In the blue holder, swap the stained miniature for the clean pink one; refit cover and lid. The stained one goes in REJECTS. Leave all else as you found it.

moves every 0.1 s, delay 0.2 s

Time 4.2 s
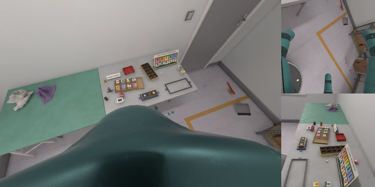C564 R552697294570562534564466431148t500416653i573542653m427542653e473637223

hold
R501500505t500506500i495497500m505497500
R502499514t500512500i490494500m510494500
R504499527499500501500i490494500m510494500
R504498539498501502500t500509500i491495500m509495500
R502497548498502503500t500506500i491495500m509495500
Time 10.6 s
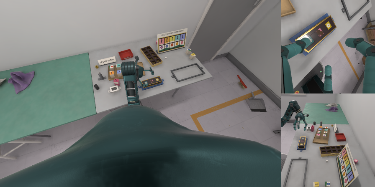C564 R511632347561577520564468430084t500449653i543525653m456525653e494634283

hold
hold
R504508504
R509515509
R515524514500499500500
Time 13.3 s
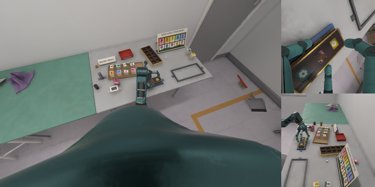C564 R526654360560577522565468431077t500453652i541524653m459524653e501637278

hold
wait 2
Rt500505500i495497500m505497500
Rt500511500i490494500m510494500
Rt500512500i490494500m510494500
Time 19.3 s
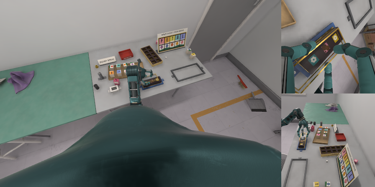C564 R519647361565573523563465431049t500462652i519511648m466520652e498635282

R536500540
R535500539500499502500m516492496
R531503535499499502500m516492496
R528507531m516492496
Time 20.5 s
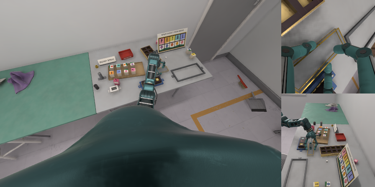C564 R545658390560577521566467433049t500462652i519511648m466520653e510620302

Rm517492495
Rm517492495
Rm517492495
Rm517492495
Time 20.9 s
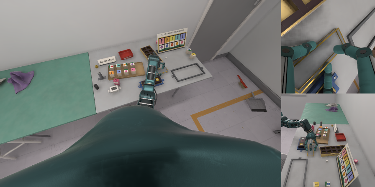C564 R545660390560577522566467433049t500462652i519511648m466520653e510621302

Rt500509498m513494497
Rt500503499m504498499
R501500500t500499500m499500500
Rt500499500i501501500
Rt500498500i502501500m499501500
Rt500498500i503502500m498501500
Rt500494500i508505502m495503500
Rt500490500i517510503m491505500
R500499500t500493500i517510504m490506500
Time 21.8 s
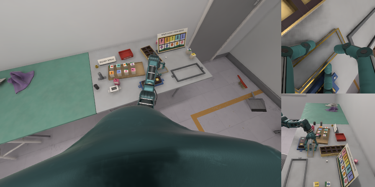C564 R545660390560577522566467433054t500460652i521512648m464521653e510621302

R499494500t500495500i513508502m490506499
R498487498i507504501
R494479492t500501500m494504499
R490476483501501500500m501499500
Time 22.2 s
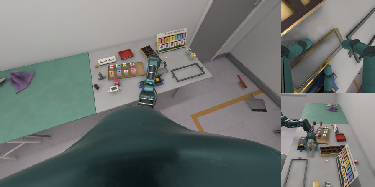C564 R545659390560577521566467433077t500452652i537521652m457525653e510620302

R483481470i501501500m502499500
R477489462m504498501
R475495459m505497500
R477497462
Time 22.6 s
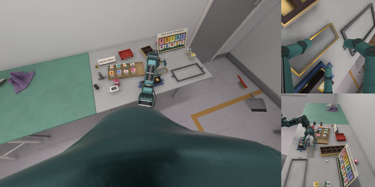C564 R539650381560577522566468432081t500452652i540523652m455526652e507627295

R480498466
R482500470500501500500m501499500
R485504475
R488508480
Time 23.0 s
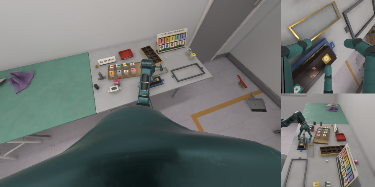C564 R531649368560577522566468432078t500452652i540523652m458524652e503632286

R493512489
R498514496
R500512500
R500508500
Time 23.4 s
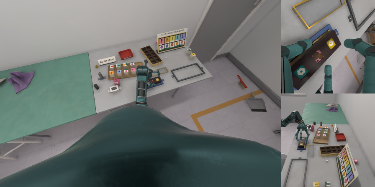C564 R526652359560577522565468431078t500452652i540523652m459524652e501637278

R500504500
hold
hold
hold
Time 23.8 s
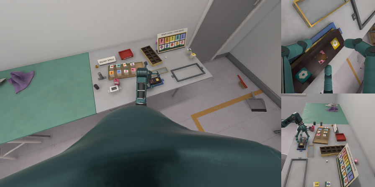C564 R526655359560577522565468431078t500452652i540523652m459524652e501637277

Rt500506500i495497500m505497500
Rt500511500i491495500m509495500
Rt500512500i490494500m510494500
Rt500511500i490494500m510494500
Rt500502500i498499500m502499500
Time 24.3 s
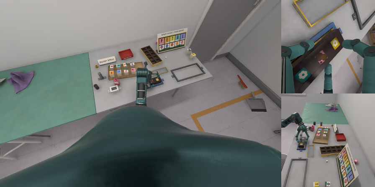C564 R527655359560577522565468431065t500460653i535520652m464521652e501637277

hold
R500499500t500500499
R500498500t500504499i498499500m504498499
R499495500
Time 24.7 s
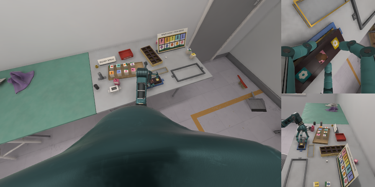C564 R526655359560577522565468431058t500463653i531518652m467519652e501637277

R499493500
R500491500
R500489500
R500488500
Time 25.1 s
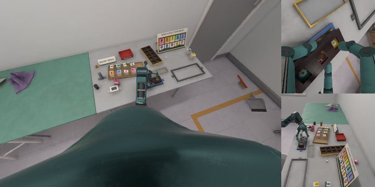C564 R526653359560577522565468431055t500464653i529517652m467519652e501637278

R499489500
R500492500
R500496500
hold
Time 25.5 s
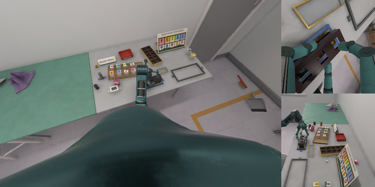C564 R526649359560577522565468431054t500464653i529517652m467519652e501636280

hold
R504500507
R510500516
R517501528
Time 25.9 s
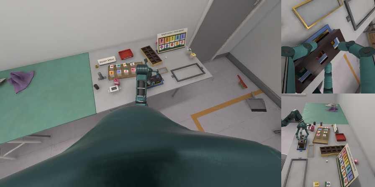C564 R527648360560577522565468431054t500464653i529517652m467519652e501635281

R522501537499500499500
R525501541
R525501541500499500500
R523502537
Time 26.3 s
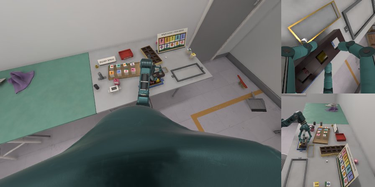C564 R535649374561576520565466432054t500464653i529517652m467519652e505629292

R520503533500499500500
R515506526
R512509519
R507511511501499500500
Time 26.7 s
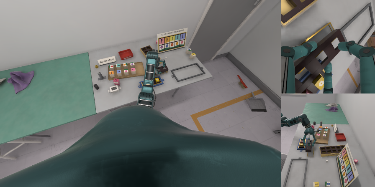C564 R543650388561577520565466432054t500464653i529517652m467519652e509621302

R502510504
R500507501
R499505500
hold
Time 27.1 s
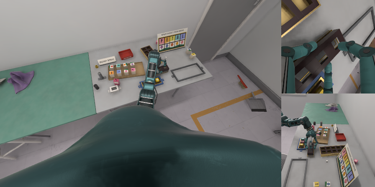C564 R545654390561576521566466432054t500464653i529517652m467519652e510619303

R500501500
hold
hold
Rt500501500m502499500
Rt500499500m501500500
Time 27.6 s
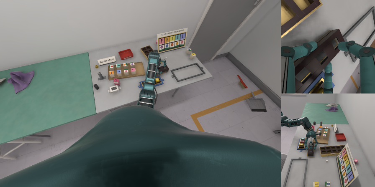C564 R545655391561576521566467433055t500464653i529517652m467519653e510620303

R501500500i501501500m499501500
Rt500498500i502501500m498501500
Rt500498500i503502500m498501500
Rt500497500i503502500m497502500
Rt500494500i507504500m495503500
R500498500t500495500m497502500
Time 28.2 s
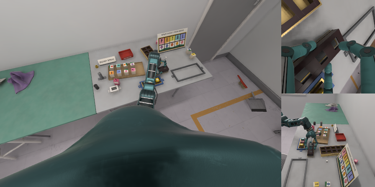C564 R545655391561576521566467433060t500461653i531518652m465520653e510619303

R499492500
R497485498
R491482489
R483483478
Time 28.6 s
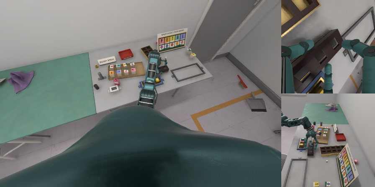C564 R545653390561576522566467433070t500457653i537521652m462522653e510619303

R474490468500501500500
R469495462
R468500458
R469501459500501500500
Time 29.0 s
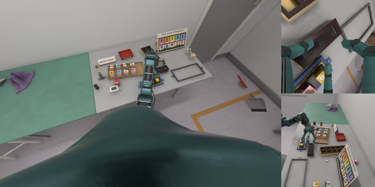C564 R537647381561576522566467432070t500456653i537521652m462522653e507624298

R473501464
R476500469500501500500
R480500474
R483501479
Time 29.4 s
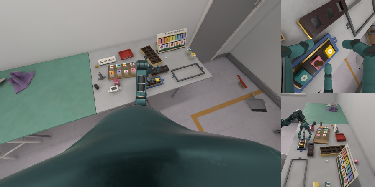C564 R525647365561576522565468432070t500456653i537521652m462522653e501633286

R489501485499501500500
R492501490
hold
hold
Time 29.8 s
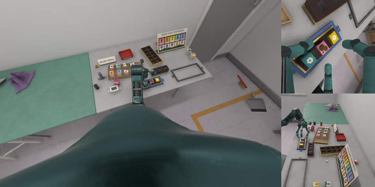C564 R519647357561576521565468431070t500456653i537521652m462522653e498636279

hold
R504505502t500505500i496498500m504497500
R508510503
R510514504t500505500
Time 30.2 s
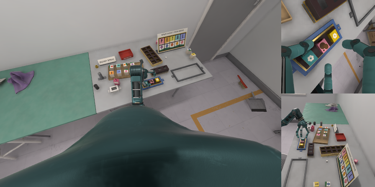C564 R519648356561576521565467431070t500456653i537521652m462522653e498636279

R511514504501500501500t500506500i496498500m505497500
R510512503t500505500i496498500m505497500
R508510502i496498500
R505507502t500503499i497498499m504498499
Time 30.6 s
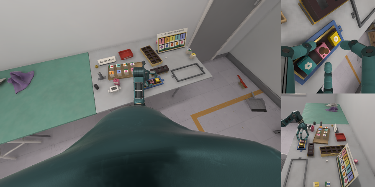C564 R523654358560577521565468431056t500464653i532518652m468518653e500637277

R503505502t500508498i491495498m509495497
Rt500501500i499500501m501500500
Rt500498501
Rt500496501
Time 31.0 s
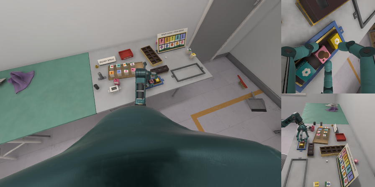C564 R525656359560577521565468431042t500470651i526515651m475515651e500637276

Ri502501500
Rt500503500i497498500m502499500
Rt500509500i492495500m507496500
Rt500512500i489494500m510494500
Rt500503499i496498499m503498499
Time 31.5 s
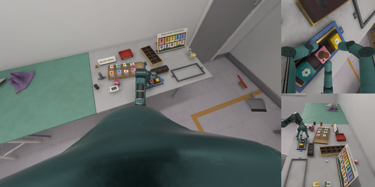C564 R525656359560577521565468431047t500468653i528516653m472516652e500637276

Rt500505498i493496497m507496497
Rt500506497i494497496m509495496
Rt500507498i494496497
R500498500t500507498
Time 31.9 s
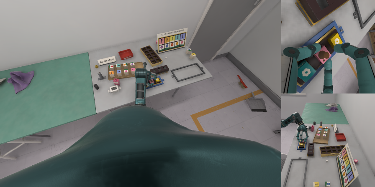C564 R525656359560577521565468431032t500474652i518510651m477513652e500637276

R499496500
R499490500
R500484499
R500482500
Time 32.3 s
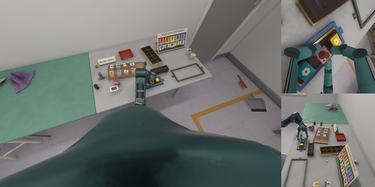C564 R525654359560577521565468431029t500474652i514508649m477513652e500637277

R500484500
R500491500
hold
hold
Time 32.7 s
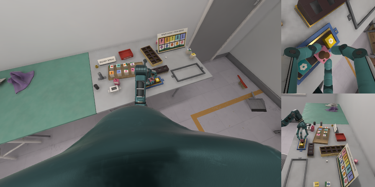C564 R525648358560577522565468431029t500474652i514508649m477513652e500636280

R495493500500499500500
R488485501500497500500
R480478502500493500500
R473475502499489500500
R466475502499484500500
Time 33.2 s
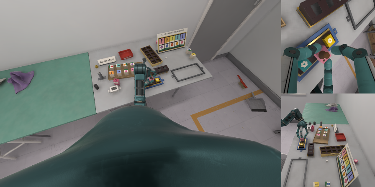C564 R522644359560577523567468433029t500474652i514508649m477513652e499635282

R462477502500482500500
R458482502500481500500
R456487503500481500500
R455493503499481500500
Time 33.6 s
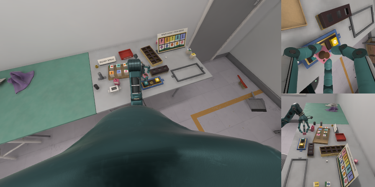C564 R509635360554577534578468447029t500474652i514508649m477513652e496633285

R454495503499481501500
R454497504499481501500
R454497503500481501500
R455498503500481500500
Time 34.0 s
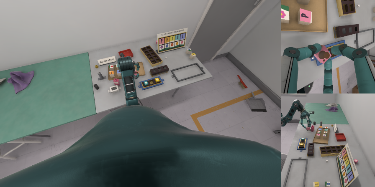C564 R491631361543577547590468470029t500474652i514508649m477513652e491631287

R455497503500481500500
R455497504499481501500
R456498504499481501500
R460498503500483501500
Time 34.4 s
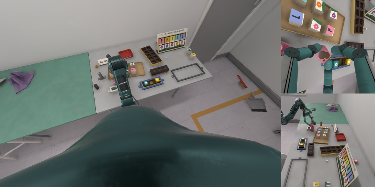C564 R471630363529577556594468495029t500474652i514508649m477513652e485630288

R464498502500485500500
R468498502500489500500
R473498503500493500500
R480499502
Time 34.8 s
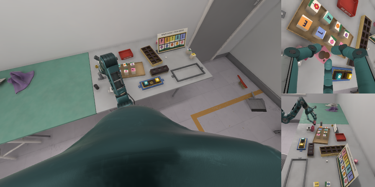C564 R452629364513578562592468521029t500474652i514508649m477513652e478626291

R486499501500499501500
R493499500
hold
hold
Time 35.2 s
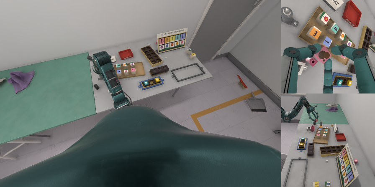C564 R444629365510578562592468524029t500474652i514508649m477513652e476625292

hold
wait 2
B501500495
B502500486
B504500475
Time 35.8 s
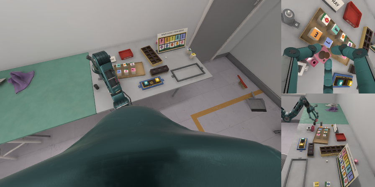C564 R444629365510578562592469524029t500474652i514508649m477513652e476625292

R501501501 B506500465
B508500455
B510500446
R501500501 B511499438
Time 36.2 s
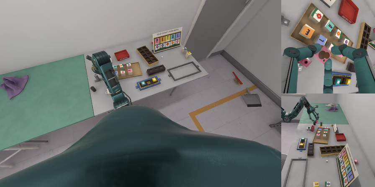C564 R444629365510578562592469524029t500474652i514508649m477513652e477625293

B513499431
B513499426
R501499500 B514499422
B514499418
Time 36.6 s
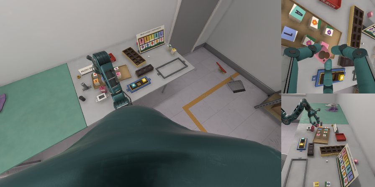C564 R445629365510578562592469524029t500474652i514508649m477513652e476625292

R501499500 B515499415
B516499414
B516499414
B515499416
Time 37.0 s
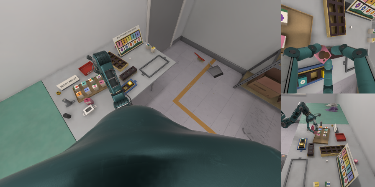C564 R445629365510578562592469524029t500474652i514508649m477513652e478625294

B514499419
B513499424
B513499430
B511499437
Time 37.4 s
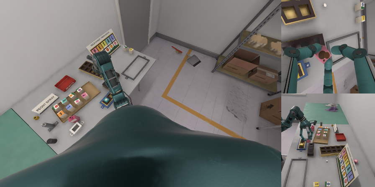C564 R445629365510578562592469524029t500474652i514508649m477513652e476625292

B510499444
R499500499 B508499453
B507499462
R499500499 B505500473
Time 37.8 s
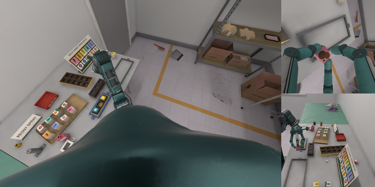C564 R445629365510578562592469524029t500474652i514508649m477513652e477625293

B503500483
R498500499 B502500493
B504500504
B510500516
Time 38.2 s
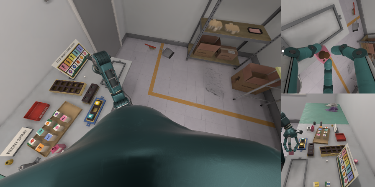C564 R445629365510578562592469524029t500474652i514508649m477513652e476625292

B517500529
B524501541
R499502502 B531501553
R498501501 B537502562
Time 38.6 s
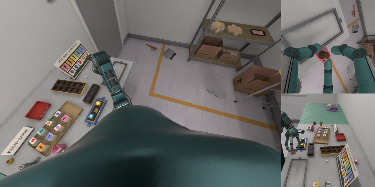C564 R444628365510578562592469524029t500474652i514508649m477513652e474625293

B542502568
B545503575
R499500500 B548503579
R499500500500499500500 B550504584
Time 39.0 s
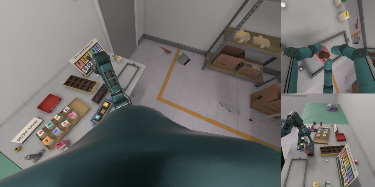C564 R444629365510578562592469524029t500474652i514508649m477513652e473625294

Rm507494497 B551504584
Rm507494497 B550504583
Rm507494497 B548504579
Rm507494497 B546504575
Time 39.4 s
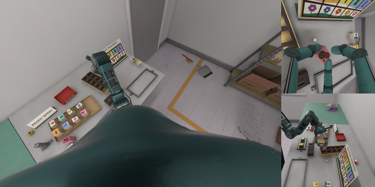C564 R444629365510578562592469525029t500474652i514508649m477513652e475625292

Rm507494497 B542503569
Rm507494497 B538503560
Rm507494497 B532502551
R501499498m507494497 B526502541
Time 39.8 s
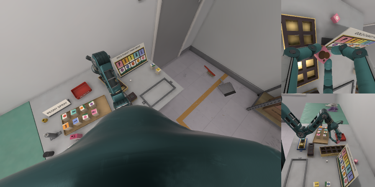C564 R444629365510578562592469525029t500474652i514508649m477513652e475625292

R501499499m507494497 B519501530
R502499499m507494497 B512501519
Rm507494497
R502499499m507494497
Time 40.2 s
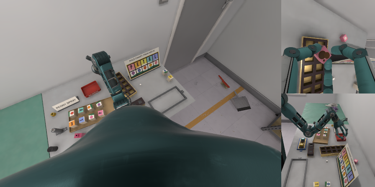C564 R444629364510578562592469525029t500474652i514508649m477513652e476625292

Rm507494497
Rm507494497
Rm507494497
Rm507494497
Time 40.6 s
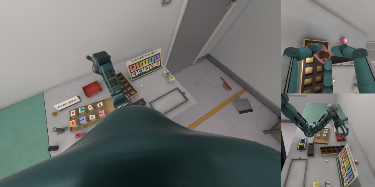C564 R444628365510578562592469525029t500474652i514508649m477513652e476625292

R500500500500501500500m507494497
Rm507494497
Rm507494497
Rm507494497
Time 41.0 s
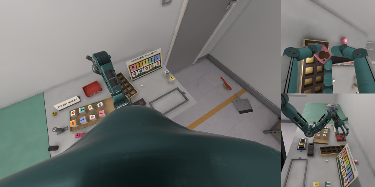C564 R444629365510578562592469524029t500474652i514508649m477513652e476625292

Rm507494497
R496501498500499500500m507494497
R489503495500497500500m507494497
R483505492500493500500m507494497
